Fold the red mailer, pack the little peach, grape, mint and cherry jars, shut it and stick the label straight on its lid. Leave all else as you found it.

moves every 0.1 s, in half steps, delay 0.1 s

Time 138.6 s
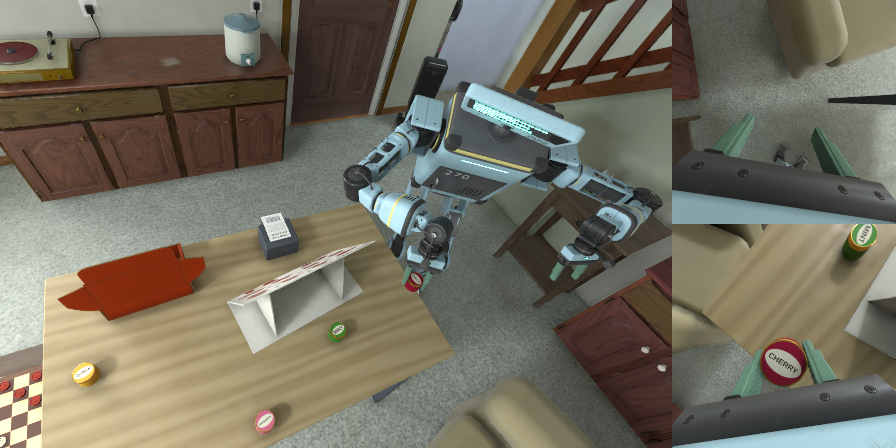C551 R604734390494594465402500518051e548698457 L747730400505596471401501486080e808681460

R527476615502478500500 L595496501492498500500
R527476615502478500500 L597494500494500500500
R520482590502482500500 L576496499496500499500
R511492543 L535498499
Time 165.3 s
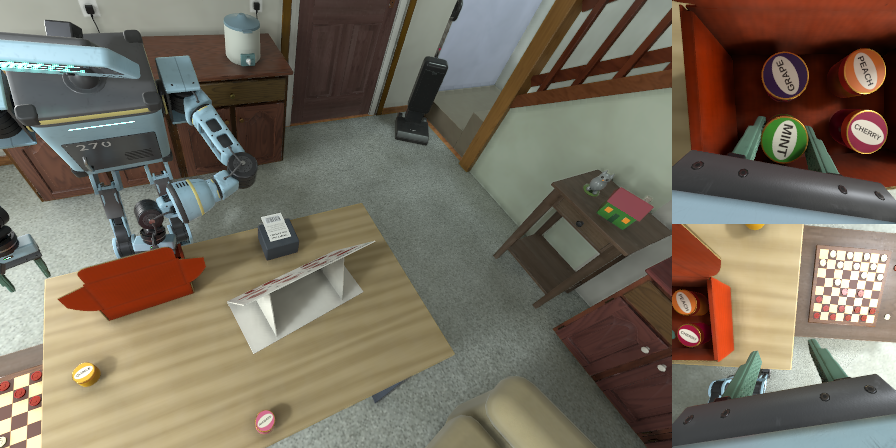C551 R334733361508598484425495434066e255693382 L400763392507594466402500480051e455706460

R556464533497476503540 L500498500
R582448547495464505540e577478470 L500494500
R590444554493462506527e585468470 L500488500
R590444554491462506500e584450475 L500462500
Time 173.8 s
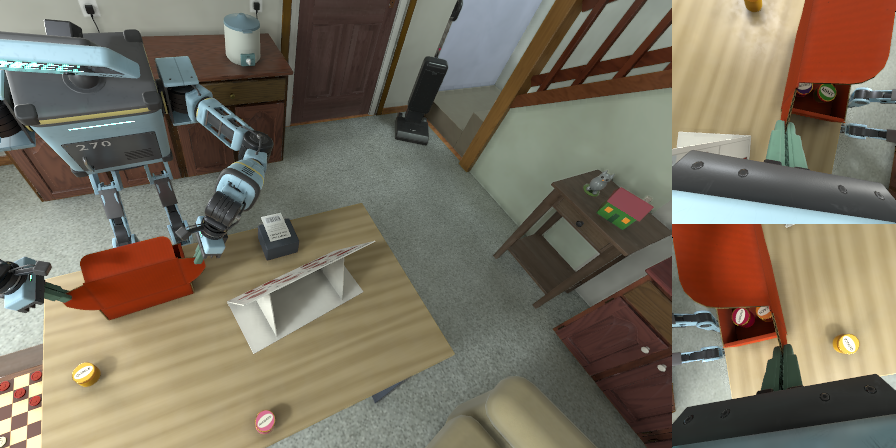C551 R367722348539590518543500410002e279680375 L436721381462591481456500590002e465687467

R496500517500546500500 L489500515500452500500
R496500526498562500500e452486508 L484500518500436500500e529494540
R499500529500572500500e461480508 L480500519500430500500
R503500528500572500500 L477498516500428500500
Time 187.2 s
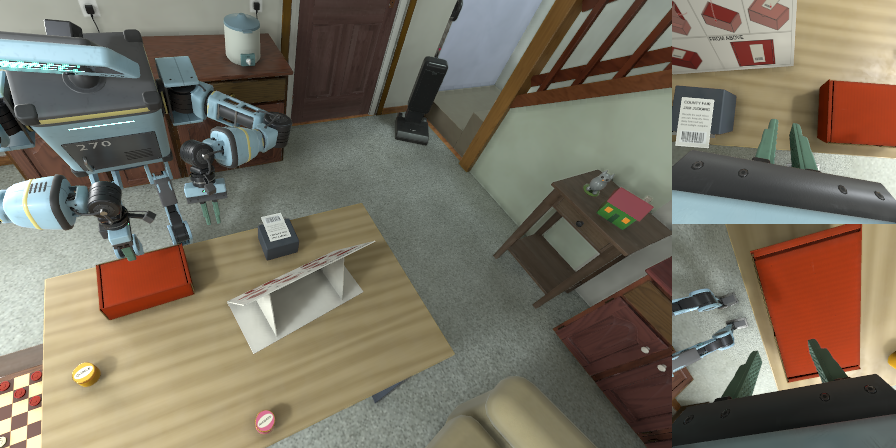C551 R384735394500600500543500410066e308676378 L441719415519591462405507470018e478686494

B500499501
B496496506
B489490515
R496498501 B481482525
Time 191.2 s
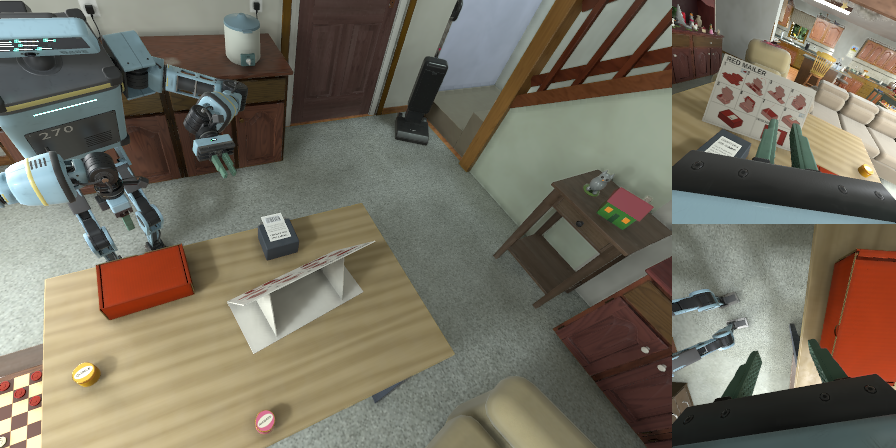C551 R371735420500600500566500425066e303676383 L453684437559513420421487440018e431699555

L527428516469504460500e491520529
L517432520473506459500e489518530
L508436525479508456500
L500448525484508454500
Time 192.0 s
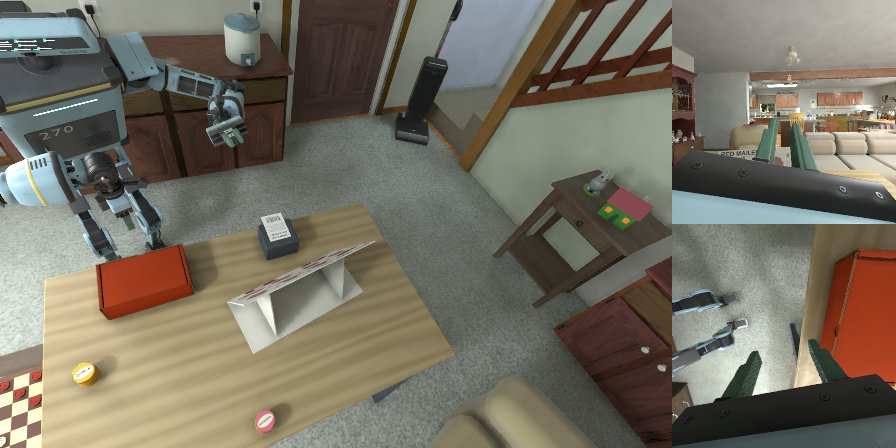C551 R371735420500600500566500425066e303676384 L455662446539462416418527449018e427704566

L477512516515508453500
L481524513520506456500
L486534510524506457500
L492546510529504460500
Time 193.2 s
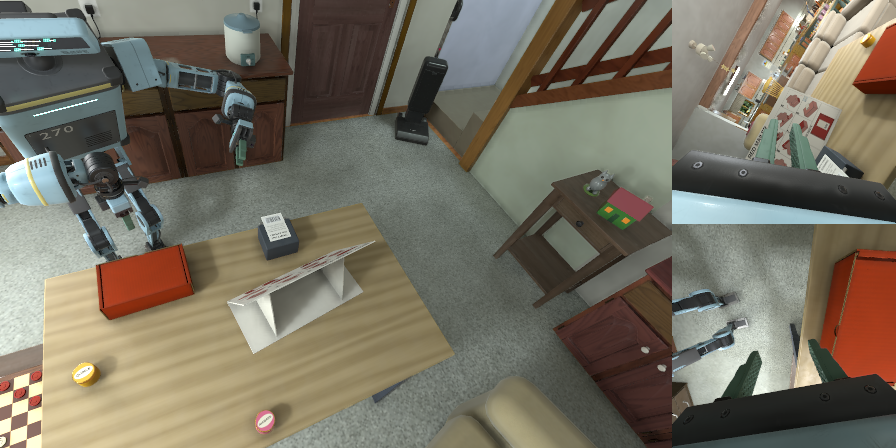C551 R371735420500600500566500425066e303676383 L458694458519510402470595504018e420704582

L537548532531488482500e495494512
L537542532527488485500e495494512
L534538531524488488500e496494509
L532530527522490488500e498494509
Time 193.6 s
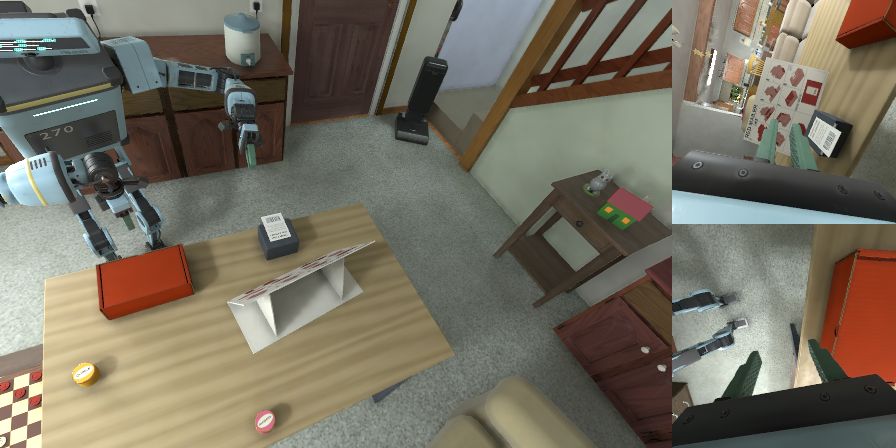C551 R371735420500600500566500425066e303676383 L465703465529528409480595523018e419703585

L527524524518492489500e498496507
L522520521515492492500e497498505
L517514518511494493500e497498505
L511510512507496496500
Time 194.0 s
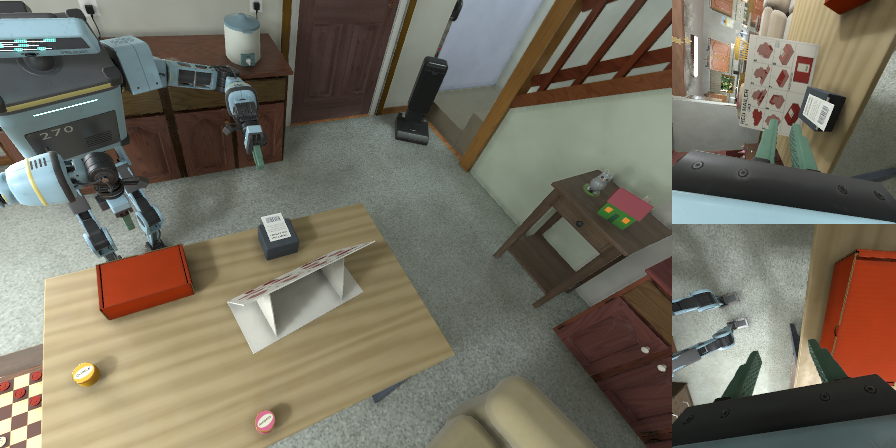C551 R371735420500600500566500425066e303676383 L470708470536536414484593533018e418702586

L508504506
L503500503502498500500
hold
hold
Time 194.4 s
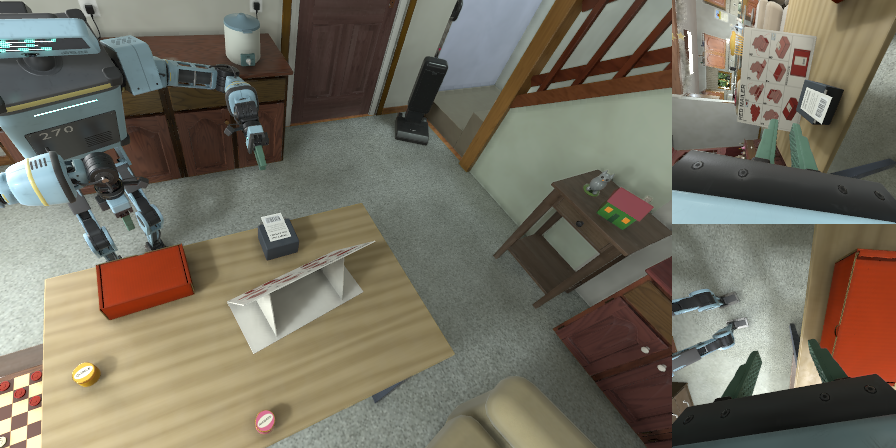C551 R371735420500600500566500425066e303676383 L471708471538538415485593534018e418702586

L500500498
R497500495 L501506496498500499512
R477494465 L506534484491500496500
R454490433 L512566472484500494500
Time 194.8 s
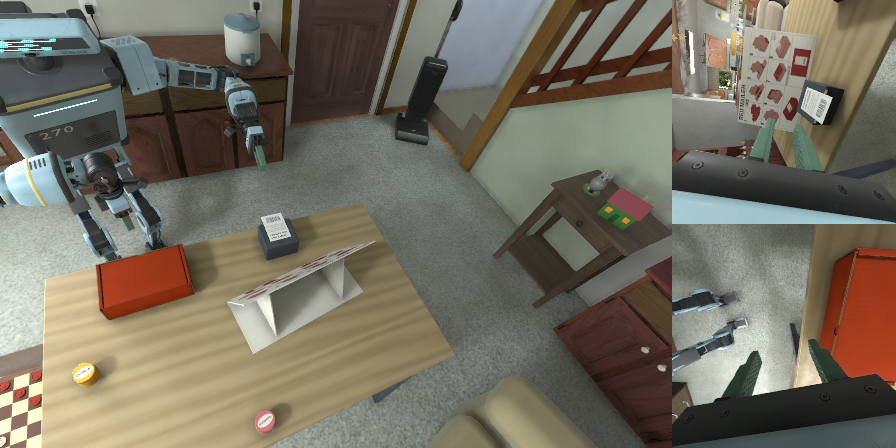C551 R370734419500600500567500425066e303676383 L472709470538536415485593533030e418702586

R445488419 L512580466482500492500
R442486418e425490471 L514580464481500490500
R445486421e424488476 L514578466481500490500
R448488422 L511574470482502492500
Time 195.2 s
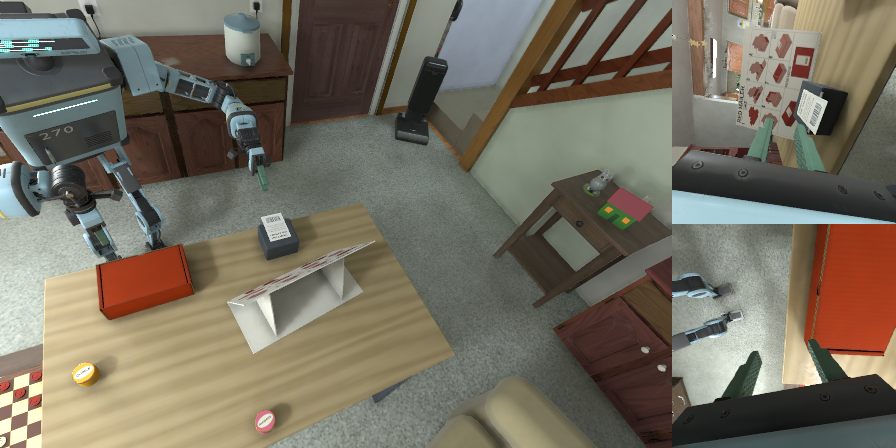C551 R358731399501600500566500425066e284674375 L475729462540519410492598518030e414720578

R445488419 L508548482488500495500
R444486417
R445488419
R446488425e443492496
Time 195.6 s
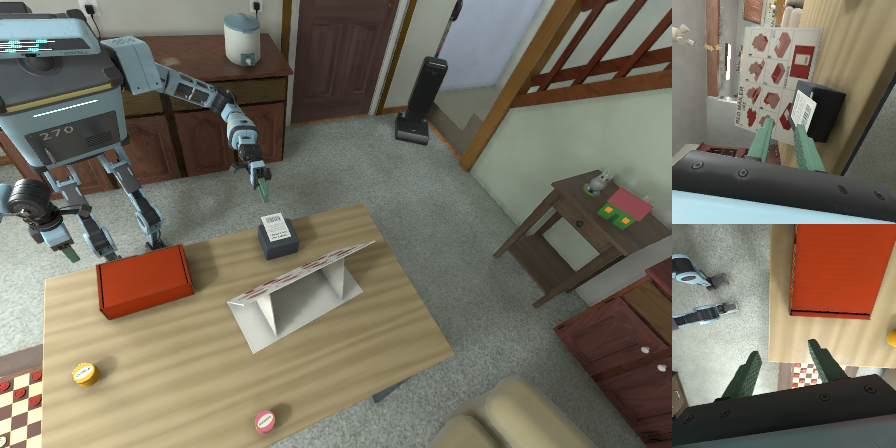C551 R348729383501600500567500425066e272675372 L476735459541514410495599513030e415722576

R465494451
hold
R500500500
hold
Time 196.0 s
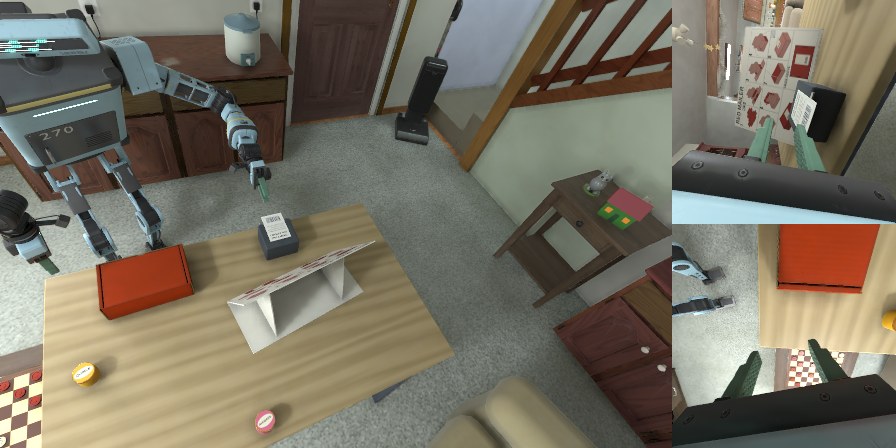C551 R342727374501600500567500425066e264674372 L476735459541514410495599513030e415722576

R500500500500500500460 L500502498498500500500
R500500500500500500460 L502514493496500499500
R502500500500500500460 L506528490491500498500
R502500500500500500460 L510534491489500497500
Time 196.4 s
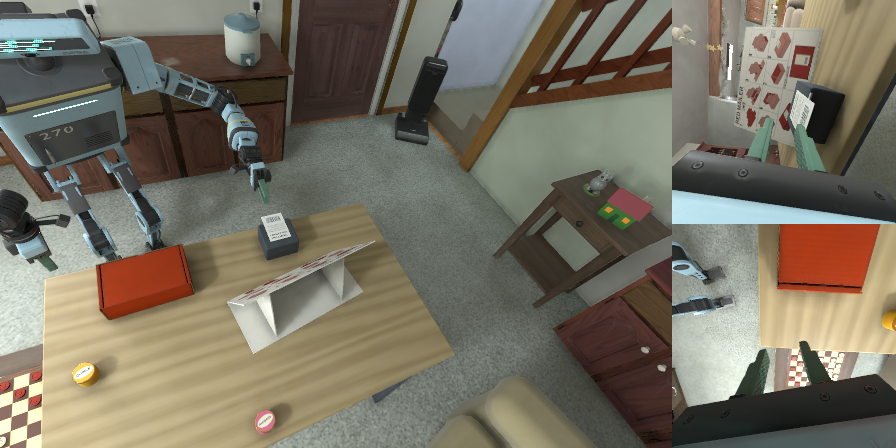C551 R342727374501600500567500425036e264674372 L476737458541511409495599510030e416721575

R500500500500500500472 L511534495490498494500
L509536485490500494500
L512538472491500496500
L517528463493500498500
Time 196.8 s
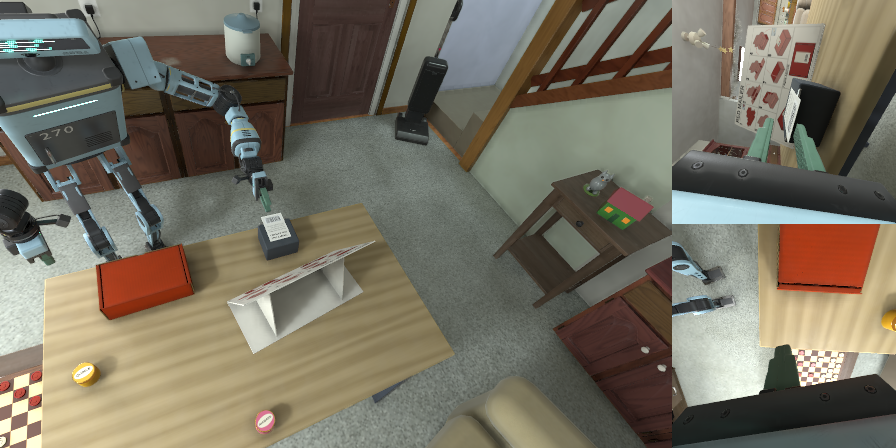C551 R342727374501600500567500425000e264674372 L480745455541502409500600501030e421718568

L516518459496500499500
L515506469
L507502486
hold
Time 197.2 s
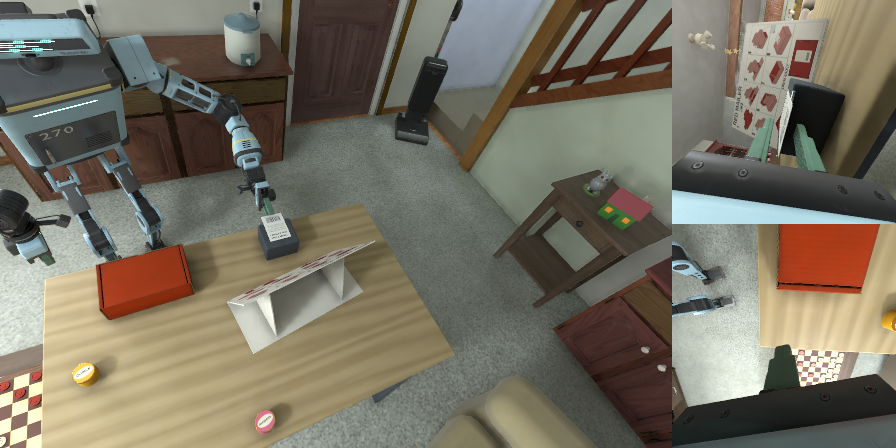C551 R342727374501600500567500425000e264674372 L482748448541499409500600499030e422720560

hold
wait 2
L500500500502500500470
hold
hold
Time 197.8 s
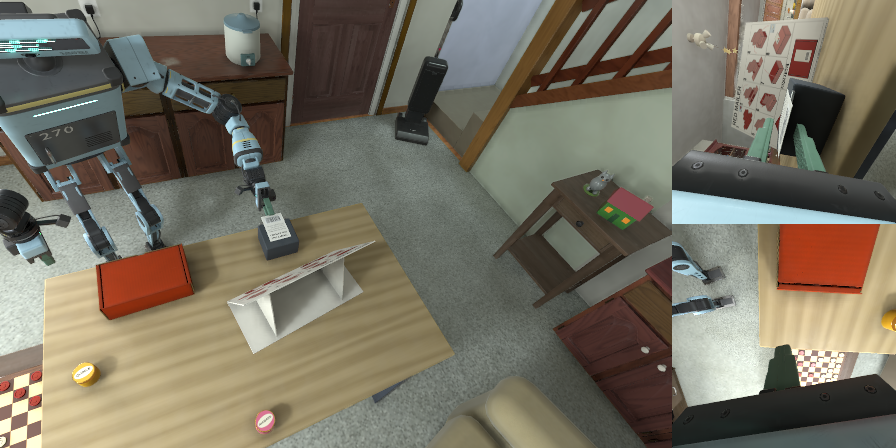C551 R342727374501600500567500425000e264674372 L482748448541500409500600500018e422720560

hold
hold
hold
hold
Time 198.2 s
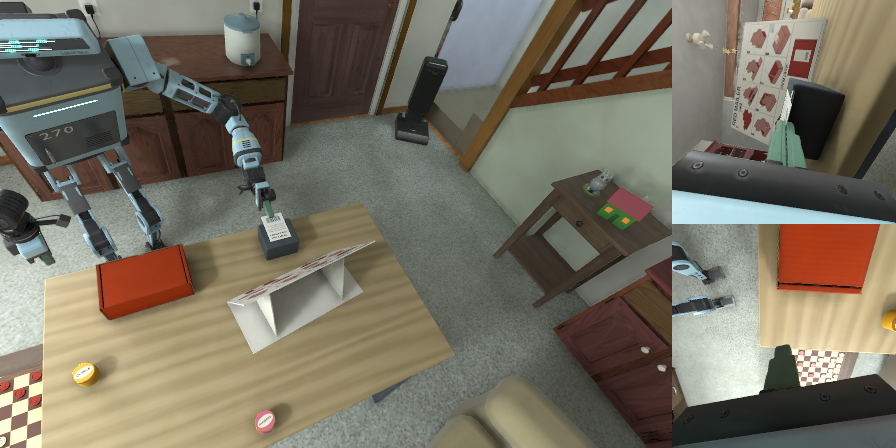C551 R342727374501600500567500425000e264674372 L482748448541500409500600500000e422720560

hold
Le504490499
L499500502e506484500
L495490514e504484516
L488476528e499484535
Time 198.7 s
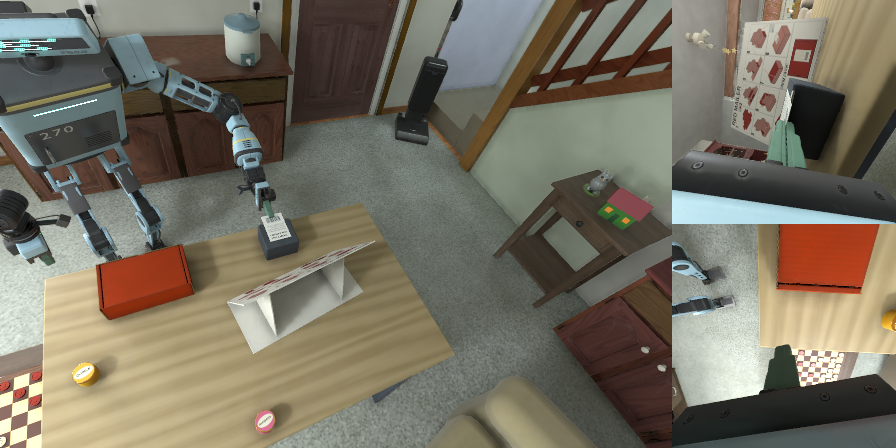C551 R342727374501600500567500425000e264673372 L482747448541500409500600500000e423718560

L485456537500500500500e497478552
L485436533e499470552
L487428530504500501500e499460554
L485424531507500502500e497452554
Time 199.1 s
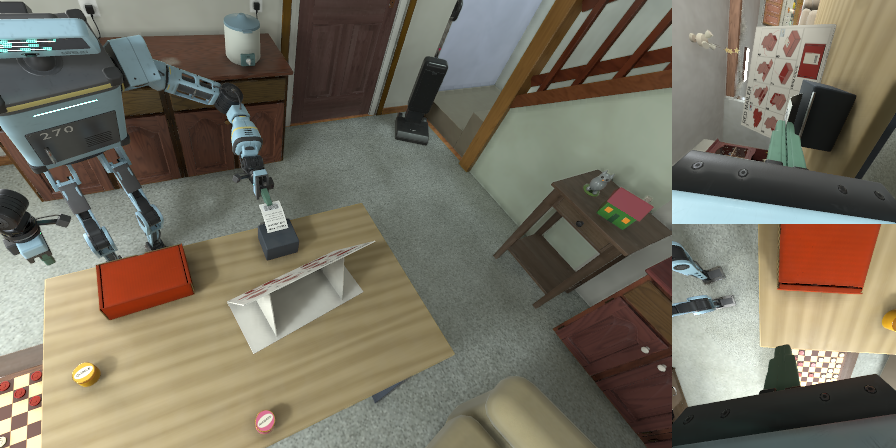C551 R342727375501600500567500425000e264674372 L479737456542501409500600501000e422713569

L476434520507500502500e500452541
L465456499e505458519
L457474484502500501500e511464501
L458482480e511470495
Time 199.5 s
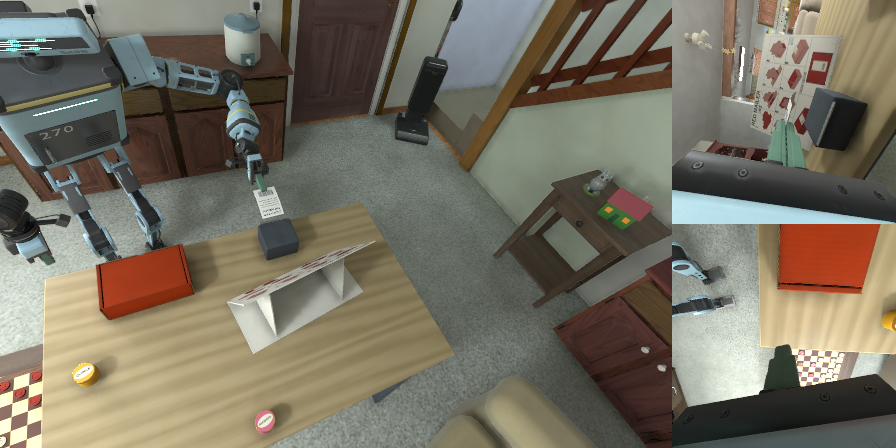C551 R342727374501600500567500425000e264674372 L473724458542505409498600505000e423703578

L450486473502500501500
L429490454
L412498436
L406502429
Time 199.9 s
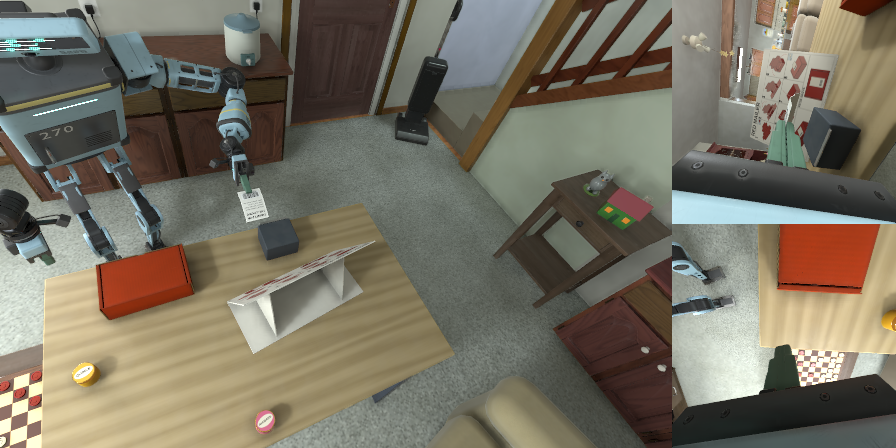C551 R342727375501600500567500425000e264674372 L460722450542507409497600506000e425699575

L404500431e514524435
L405498433e513524429
L405498433e507530420
L404500431e501536413
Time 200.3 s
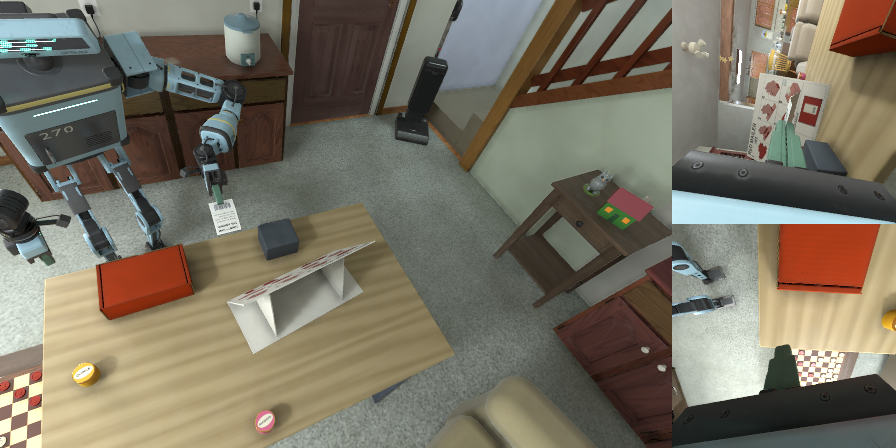C551 R342727374501600500567500425000e264674372 L437722432542507409497600507000e429706557

R518502498501502498500 L404500431e495538406
R559504498501508487500 L407500433e488538404
R594502497501510479500 L407498433498500500500e481536400
R608502494502512475500 L406500431e472534396
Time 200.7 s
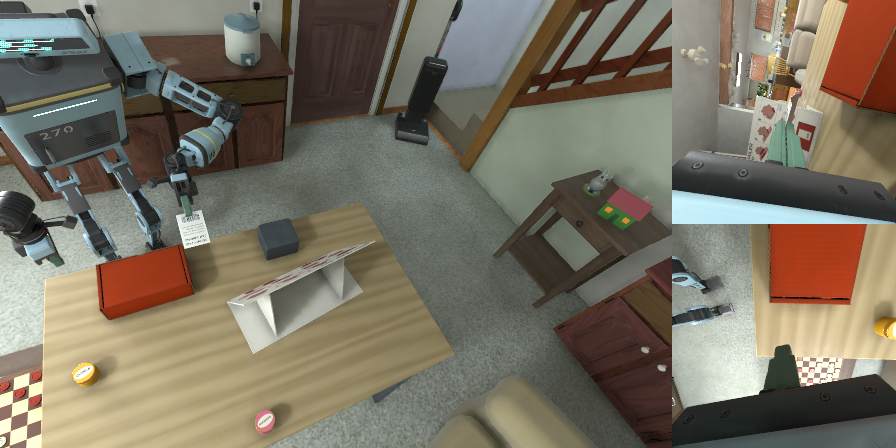C551 R353728374509600501563495422000e271675372 L416722417542507409497600506000e427714535

R608504494502512475500 L404500431e464532396
R606504494502512475500 L405498433e456528398
R608502494502514475500 L411504434e449526404
R610502493502514475500 L419514434e445524413
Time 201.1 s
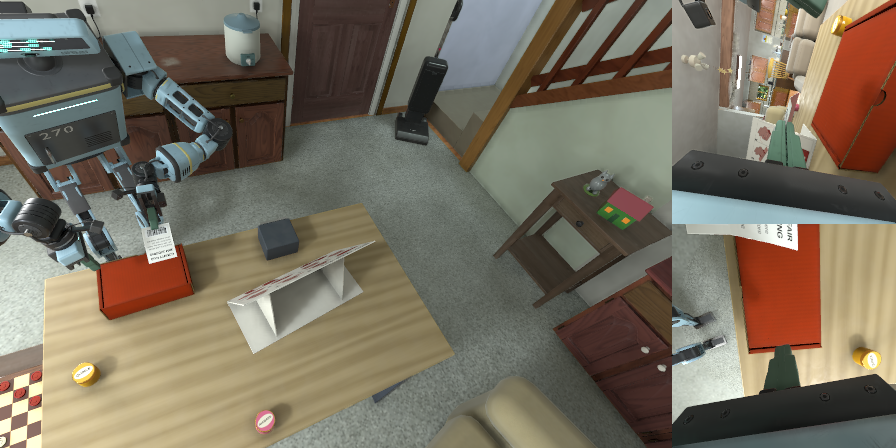C551 R374728374525597502555488417000e281677374 L398722403542507409497600506000e421719518

R607502492502512475500 L442532442e449524435
R607500492501512473500 L474554455e462524464
R589500494500510477500 L499556471500500500500e476520487
R549500498499506488500 L505534488e489510499
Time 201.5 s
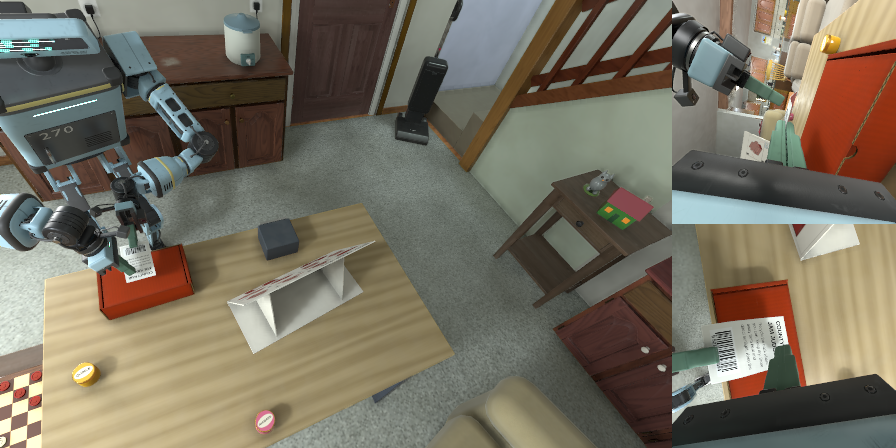C551 R397729373542591501544481412000e295681379 L388731391542507410497600506000e411724504

hold
hold
hold
hold
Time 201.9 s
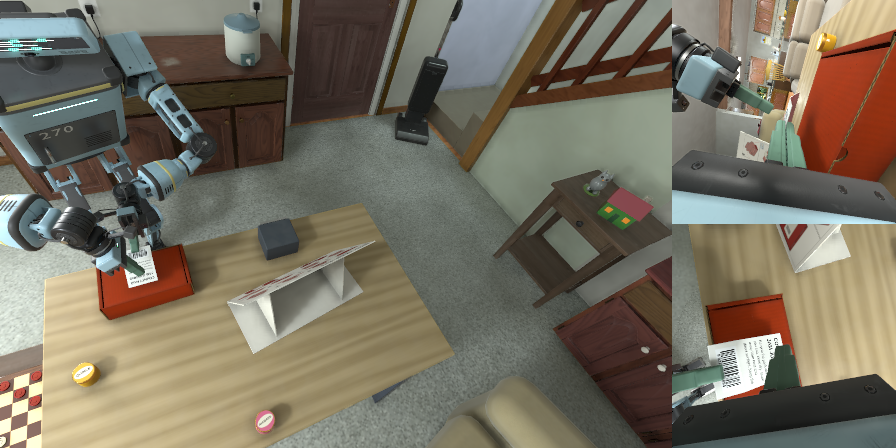C551 R400728373545589500542479412000e299681381 L389733390542507410497600506000e409726503

hold
L502498500
hold
L502498500
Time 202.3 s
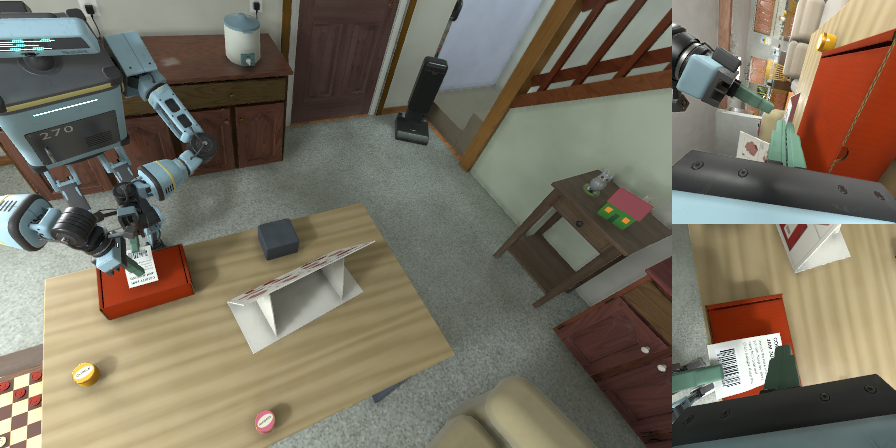C551 R400729373545589500542479412000e299681381 L389733390542507410497600506000e410726504

hold
hold
L505512505500502500500
R500504500 L508526506
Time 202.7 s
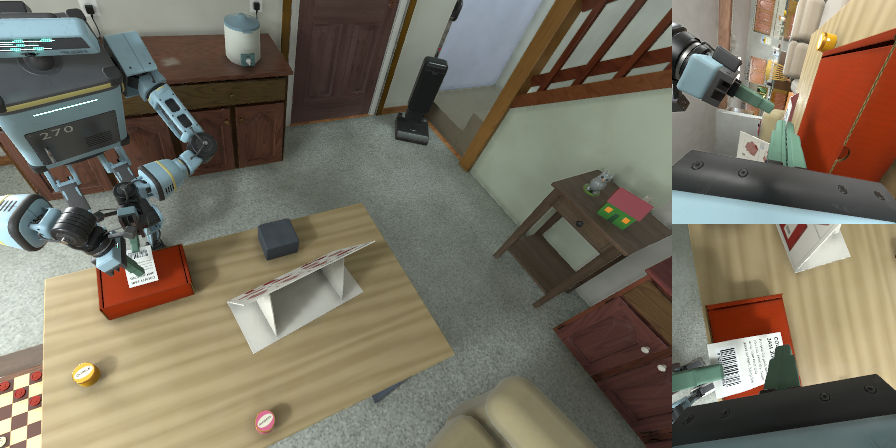C551 R400729373545589500542479412000e299681381 L389733390542507409497600506000e410726504

R502526500 L507536504500502500500
R502548501 L502536501
R502556501 L500534502
R502554501500502500500 L498532500
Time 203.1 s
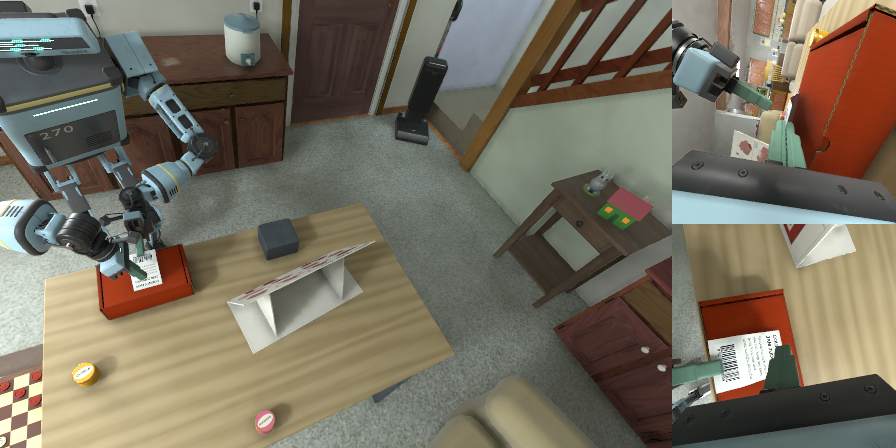C551 R401736373545589500542479412000e299684381 L391740391541507409497600506000e409728506

R502548501 L500520500
R502544501 L500506500
R500540500 L500500500
R500536500
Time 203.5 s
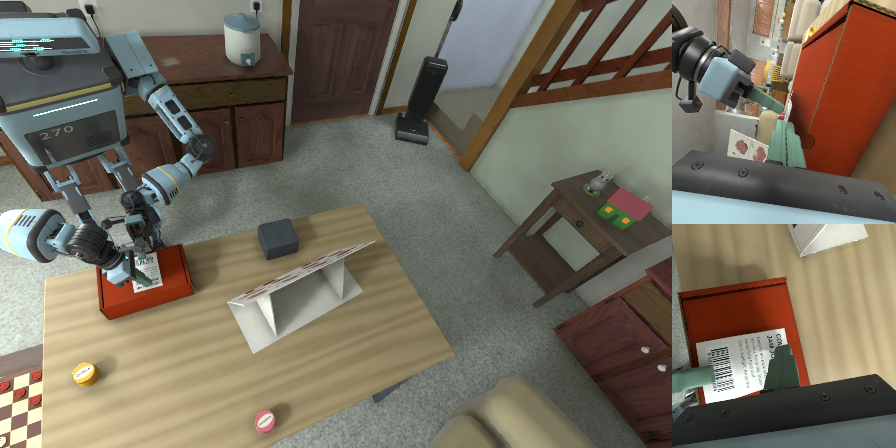C551 R401746373545589500541479411000e300690382 L391744391541507409497600506000e408730507

R500522500
hold
hold
L498492500500500500512
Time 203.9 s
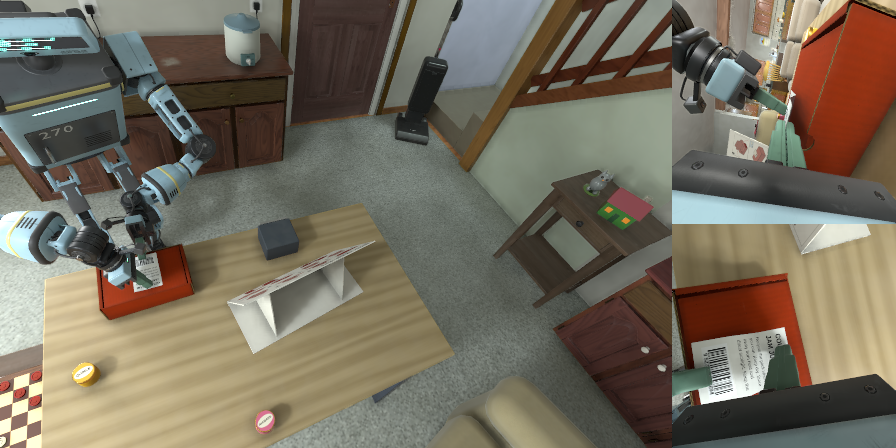C551 R401747373546589500541479411000e300692383 L391744391541507409497600506000e408730506

L497488505
L491488521e511496510
R500516498 L483486539e514500521
R497502497 L472478561e517506533
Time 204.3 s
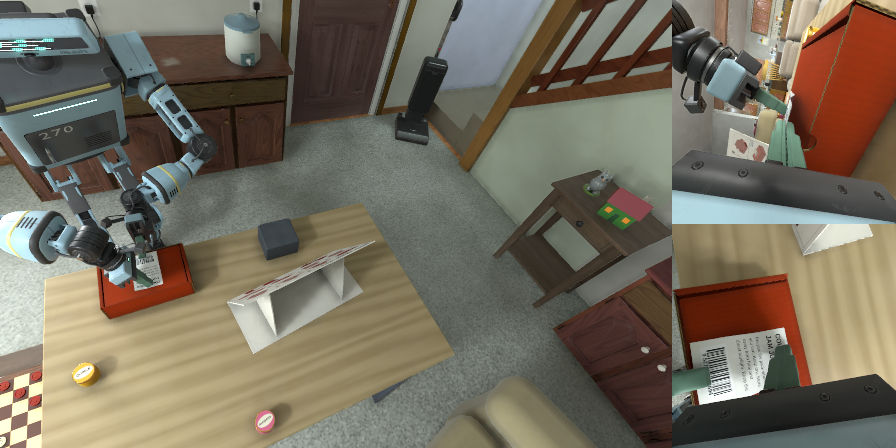C551 R402747375545589501542480411000e300692383 L391743393542508409497600507000e409729507

R493488496e492484494 L460470578e517508543
R485484533e478482487 L465468583e518506545
R477496555e469490485 L468466578e514504538
R481522540 L481480548
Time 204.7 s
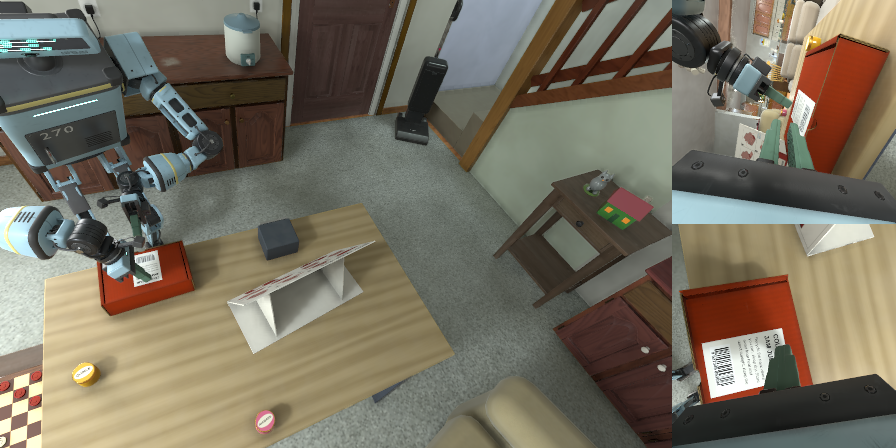C551 R398746380545589500541479411000e296690380 L382737411541507409497600507012e413731517

R493532514 L494492516
R498526500
R498518500
R497500505
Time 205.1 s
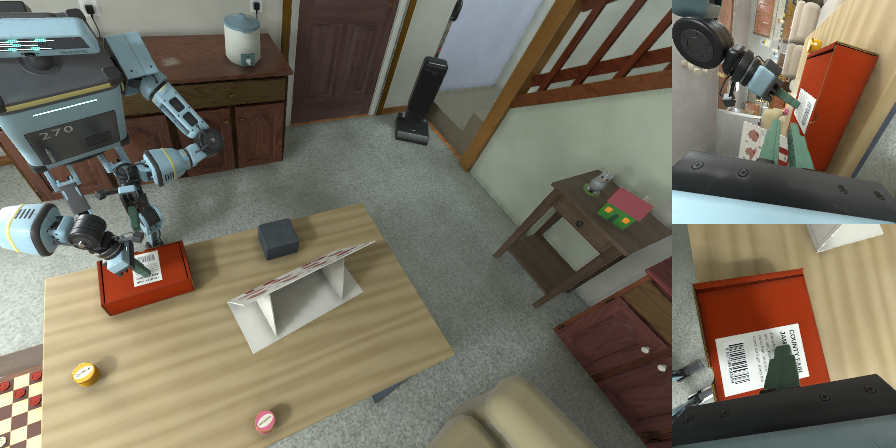C551 R397748382546589499541478411000e295691380 L381735413541507409498600506012e413731518

R495482514
R485482539
R477494555
R482522542e484504496
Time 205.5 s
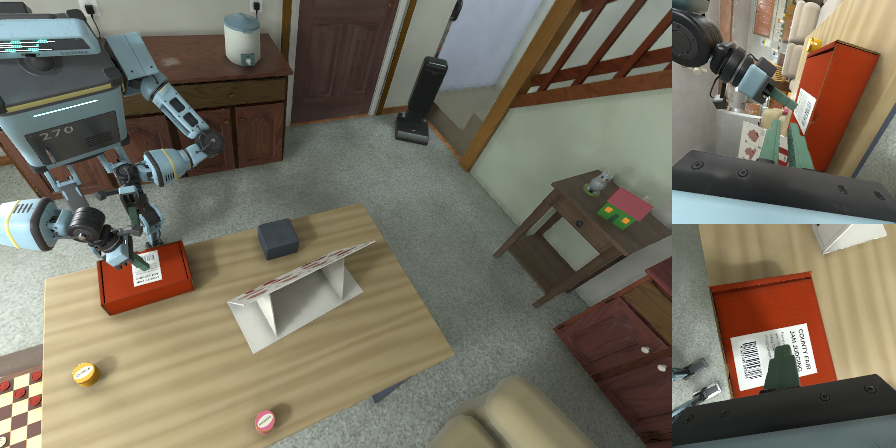C551 R395745388545589500541479411000e294689379 L381736413541507409497600506012e413731518

R493534514e496510501
R500526500
hold
hold
